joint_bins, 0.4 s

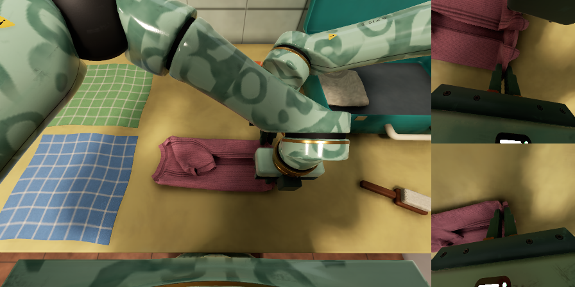R joints 117 29 -121 110 -99 79 50, 438 -129 818, -16 -1 -99, 0 -100 1, 7. L joints 113 -16 -110 99 -110 79 -89, 333 -130 820, 7 -1 -100, -1 -100 1, 8. Torso joints 223. Base. Head 0 60. Camera 185 0 1239, 50 0 -87, 0 -100 0

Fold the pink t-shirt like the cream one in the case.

140 114 139 123 139 144 128 17 142 150 139 154 132 131 130 17 128 128 128 128 128 128
